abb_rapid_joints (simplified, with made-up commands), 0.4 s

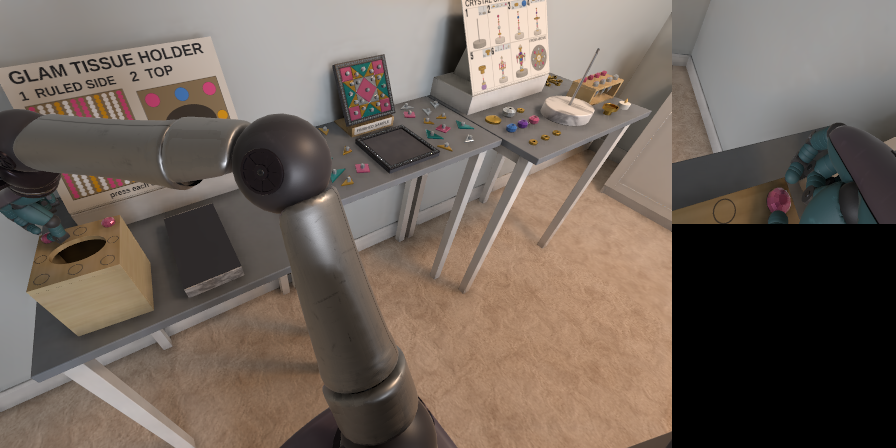R joints -1 38 46 67 -31 49 7, 614 322 149, 0 0 -100, 80 61 0, 15, tips 18 26 107, 17 68 108, 6 44 66, -10 43 58, -22 41 53. Torso joints 490. Base. Camera 11 111 578, 59 -38 -71, -54 -84 0
MoveAbsJ [-1.0,37.6,46.2,66.7,-30.6,48.7,7.2], v10, fine, tool0;
g_MoveTo 14.9;
Set_thumb [17.7,26.1,107.0];
Set_index [17.0,67.9,108.3];
Set_middle [6.3,44.1,66.3];
Set_ring [-10.0,42.6,58.2];
Set_little [-22.0,41.4,52.9];
Set_torso [489.6];
Set_base [0.0,0.0,0.0];

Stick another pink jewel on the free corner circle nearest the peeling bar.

MoveAbsJ [7.6,34.5,51.5,67.6,-27.0,52.2,1.1], v150, fine, tool0;
g_MoveTo 14.6;
Set_thumb [17.6,26.5,106.7];
Set_index [17.2,67.4,108.3];
Set_middle [6.3,43.5,74.2];
Set_ring [-9.9,41.0,64.3];
Set_little [-21.5,40.0,58.1];
Set_base [0.0,-0.1,0.0];
